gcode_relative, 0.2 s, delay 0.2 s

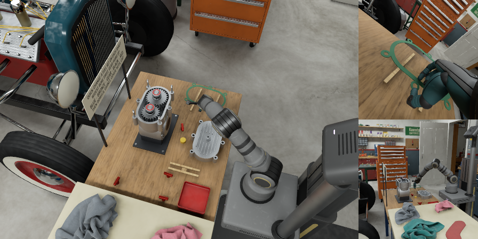R 406 -385 776, 15 -2 -99, -10 -100 1, 13, tips 14 21 90, 14 56 92, 5 36 59. Base. Camera 268 551 2028, 15 -54 -83, -96 -28 1

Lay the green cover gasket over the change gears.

G91 G1 X4.2 Y-1.5 Z36.0 A0.0 B-0.5 C8.0 S10.8
